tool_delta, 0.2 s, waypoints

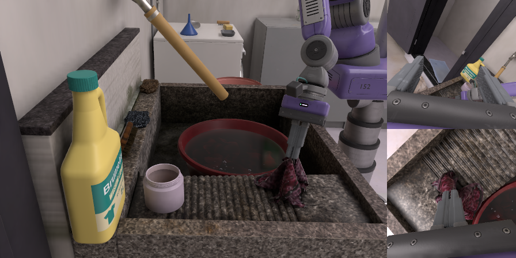R 231 367 615, -21 91 -36, -86 0 51, 2. L 591 22 616, -75 7 -65, -63 -33 70, 94. Camera 612, 1 45 89, 100 -2 0

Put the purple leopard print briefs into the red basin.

R494511488499501502499 L500500500
